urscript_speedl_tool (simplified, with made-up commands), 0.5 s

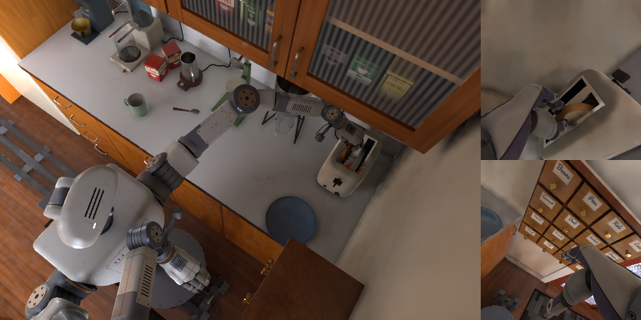R -128 1031 122, 0 100 0, 83 0 -56, 96, tips 15 -12 123, 21 106 124, 4 106 125, -13 107 122, -28 104 102. L 461 1161 602, 26 96 7, -81 18 56, 7, tips 15 -35 124, 23 -58 125, 6 -58 125, -10 -41 63, -21 -40 57. Base. Camera 1376, 2 91 42, 100 -2 0

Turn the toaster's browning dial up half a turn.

right: speedl(in_tool([0.000, 0.000, 0.000, 0.00, 0.00, 0.00]), a=5)
right: rq_move(0)
right: set_thumb([0.000, 0.000, 0.000])
right: set_index([0.000, 0.000, 0.000])
right: set_middle([0.000, 0.000, 0.000])
right: set_ring([0.000, 0.000, 0.000])
right: set_little([0.000, 0.000, 0.000])
left: speedl(in_tool([0.000, 0.000, 0.000, 0.00, 0.00, 0.00]), a=5)
left: rq_move(151)
left: set_thumb([0.000, 0.031, 0.001])
left: set_index([0.000, -0.035, 0.001])
left: set_middle([0.000, -0.033, 0.000])
left: set_ring([0.000, 0.000, 0.004])
left: set_little([-0.001, 0.000, 0.004])
set_base([0.000, 0.000, 0.000])
